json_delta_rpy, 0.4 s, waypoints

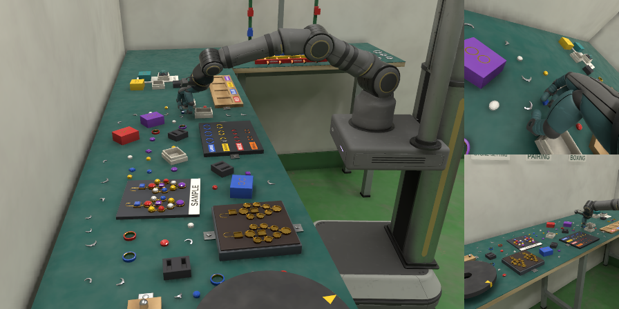R 685 46 11, 14 10 -98, 57 -82 0, 11, tips 15 23 91, 14 55 92, 6 37 62. Base. Camera 496 1337 504, 2 -90 -45, -100 -2 0

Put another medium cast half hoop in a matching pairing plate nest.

{"arm": {"position": {"x": 11.4, "y": 8.3, "z": -9.2}, "rotation": {"roll": -0.1, "pitch": 0.0, "yaw": -2.3}, "thumb": {"thumb_x": 0.0, "thumb_y": 0.4, "thumb_z": 0.0}, "index": {"index_x": 0.5, "index_y": 0.1, "index_z": -0.3}, "middle": {"middle_x": 0.0, "middle_y": 0.1, "middle_z": -0.6}}}
